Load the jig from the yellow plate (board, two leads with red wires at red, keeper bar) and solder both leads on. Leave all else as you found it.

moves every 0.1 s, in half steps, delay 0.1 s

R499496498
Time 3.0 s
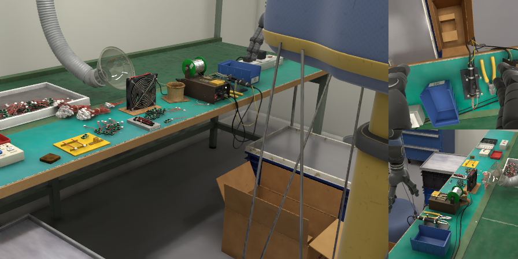C522 R578598715499600500419499441152t500408677i515590678m485590678e666472664

hold
hold
hold
R501496496
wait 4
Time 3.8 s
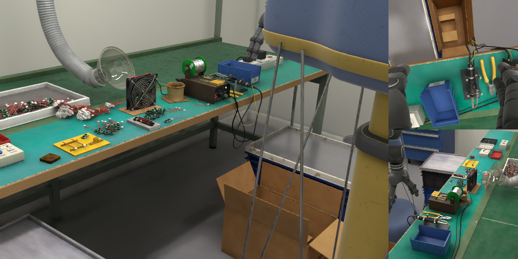C522 R578598715499600500419499441152t500408677i515590678m485590678e666472664

hold
hold
hold
hold
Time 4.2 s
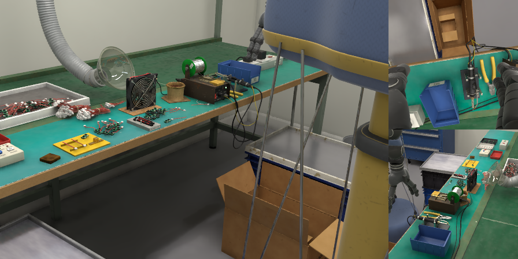C522 R578598715499600500419499441152t500408677i515590678m485590678e666472664

hold
hold
hold
hold
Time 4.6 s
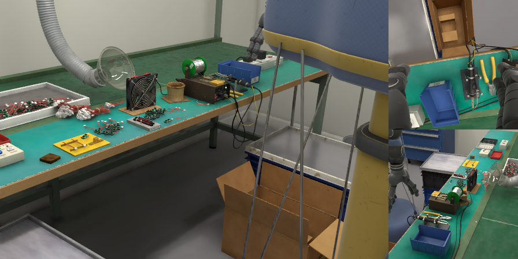C522 R578598715499600500419499441152t500408677i515590678m485590678e666472664

hold
hold
hold
hold
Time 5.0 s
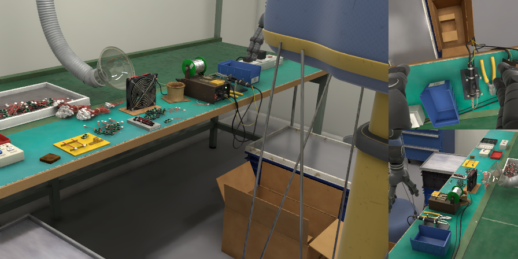C522 R578598715499600500419499441152t500408677i515590678m485590678e666472664

hold
hold
hold
hold
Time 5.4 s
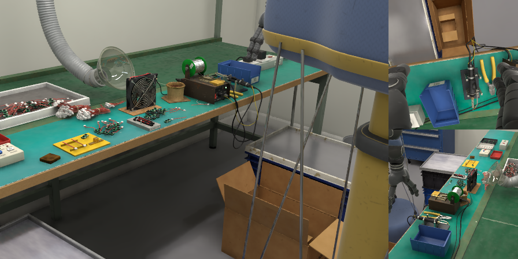C522 R578598715499600500419499441152t500408677i515590678m485590678e666472664

hold
hold
hold
hold
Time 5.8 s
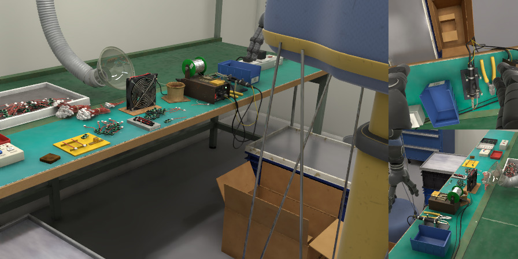C522 R578598715499600500419499441152t500408677i515590678m485590678e666472664

hold
hold
hold
hold
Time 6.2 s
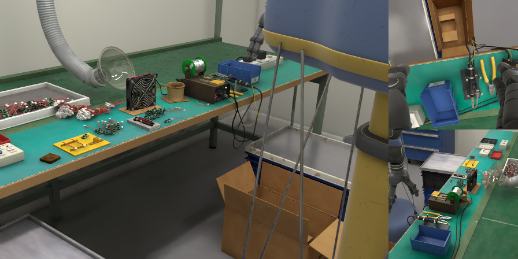C522 R578598715499600500419499441152t500408677i515590678m485590678e666472664

hold
hold
hold
hold
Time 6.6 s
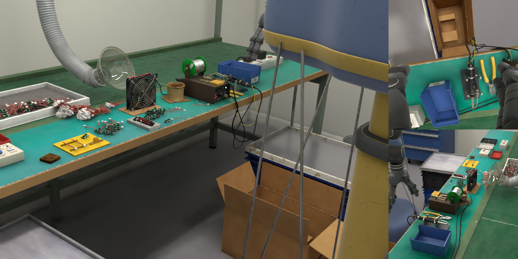C522 R578598715499600500419499441152t500408677i515590678m485590678e666472664

hold
hold
hold
hold
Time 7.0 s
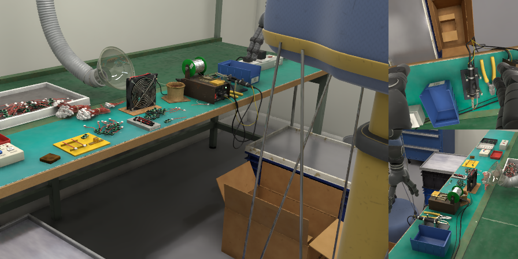C522 R578598715499600500419499441152t500408677i515590678m485590678e666472664

hold
hold
hold
hold
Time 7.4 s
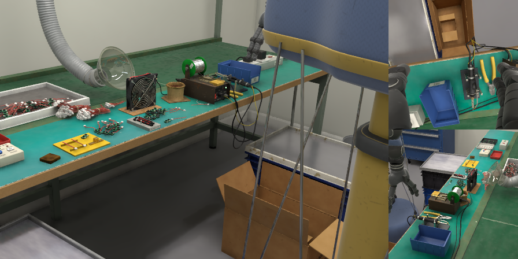C522 R578598715499600500419499441152t500408677i515590678m485590678e666472664

hold
hold
hold
hold
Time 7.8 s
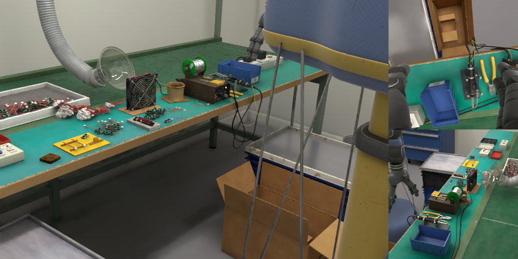C522 R578598715499600500419499441152t500408677i515590678m485590678e666472664

hold
hold
hold
hold
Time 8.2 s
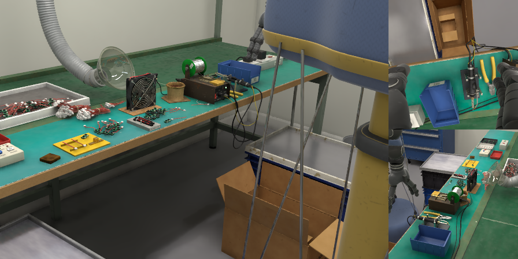C522 R578598715499600500419499441152t500408677i515590678m485590678e666472664

hold
hold
hold
hold
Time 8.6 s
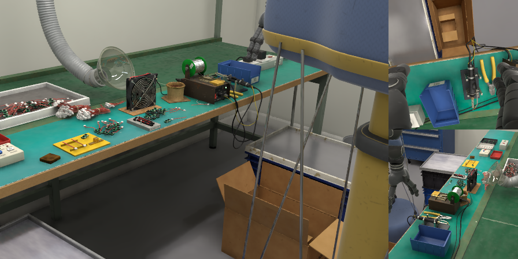C522 R578598715499600500419499441152t500408677i515590678m485590678e666472664

hold
hold
hold
hold
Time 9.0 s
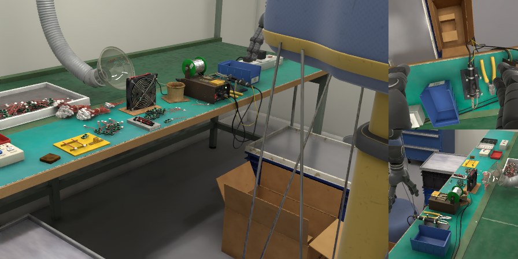C522 R578598715499600500419499441152t500408677i515590678m485590678e666472664

hold
hold
hold
hold
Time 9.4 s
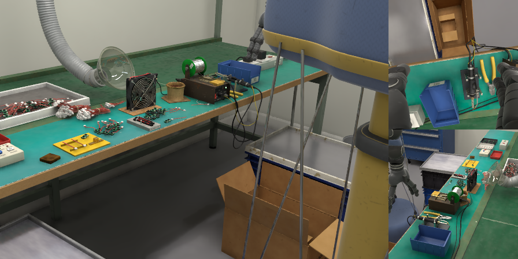C522 R578598715499600500419499441152t500408677i515590678m485590678e666472664

hold
hold
hold
hold
